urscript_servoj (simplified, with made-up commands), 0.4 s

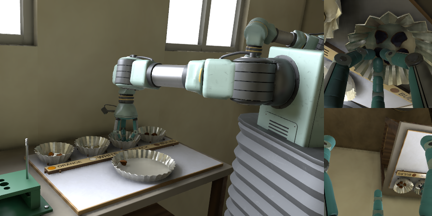R joints 103 23 -84 104 -117 121 132, 448 -64 259, 0 0 -100, 0 100 0, 142, tips 0 -82 147, 71 41 147, -71 41 147. L joints 84 38 -99 55 -117 104 -18, 574 370 34, -18 1 -98, 98 -3 -18, 7, tips 0 12 145, 11 -8 145, -8 -4 143. Torso joints 346. Base. Camera -560 646 468, 91 -33 -24, -32 -94 9
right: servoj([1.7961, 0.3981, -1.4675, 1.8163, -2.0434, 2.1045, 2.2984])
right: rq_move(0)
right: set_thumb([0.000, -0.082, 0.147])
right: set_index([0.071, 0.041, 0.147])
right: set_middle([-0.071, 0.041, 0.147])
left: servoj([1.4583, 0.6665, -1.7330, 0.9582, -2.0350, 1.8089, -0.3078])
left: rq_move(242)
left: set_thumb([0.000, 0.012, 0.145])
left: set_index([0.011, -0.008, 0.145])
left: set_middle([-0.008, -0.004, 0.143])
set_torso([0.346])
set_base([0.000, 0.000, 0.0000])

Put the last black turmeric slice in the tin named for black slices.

left: servoj([1.4542, 0.6666, -1.7309, 0.9609, -2.0374, 1.8014, -0.3010])
left: rq_move(241)
left: set_thumb([0.000, 0.011, 0.145])
left: set_index([0.011, -0.007, 0.145])
left: set_middle([-0.010, -0.006, 0.145])
set_base([0.000, 0.000, -0.0007])
